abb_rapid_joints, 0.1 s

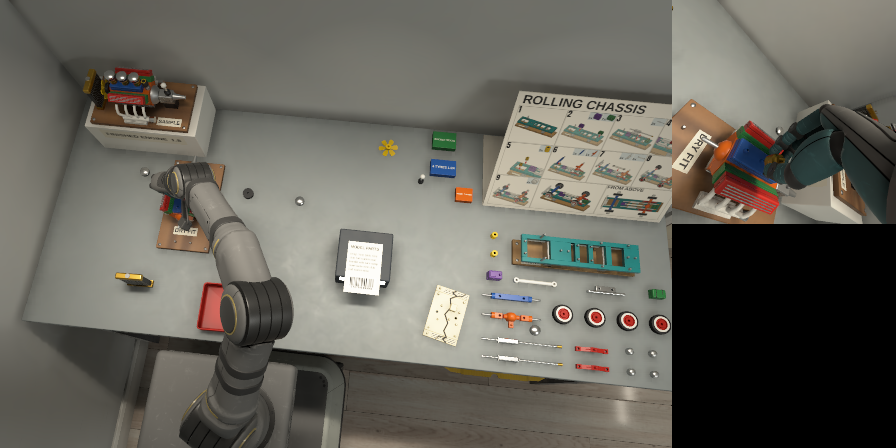R joints 30 40 57 100 -8 31 -59, 505 204 124, 14 -5 -99, 25 97 -1, 9, tips 13 25 105, 18 46 106, 4 46 105. Torso joints 522. Base. Camera 136 -186 1153, 31 3 -95, 11 -99 0
MoveAbsJ [29.7,39.5,57.5,99.5,-8.3,30.6,-59.4], vmax, fine, tool0;
g_MoveTo 8.7;
Set_thumb [12.6,24.9,104.5];
Set_index [18.2,46.1,105.6];
Set_middle [3.6,46.3,105.4];
Set_torso [521.9];
Set_base [0.0,0.0,0.0];

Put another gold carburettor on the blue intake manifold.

MoveAbsJ [27.6,40.5,56.0,98.8,-9.1,29.3,-58.7], vmax, fine, tool0;
g_MoveTo 0.0;
Set_thumb [13.6,36.0,101.5];
Set_index [17.2,38.2,102.5];
Set_middle [3.9,42.3,103.4];
Set_base [0.0,-0.1,0.0];
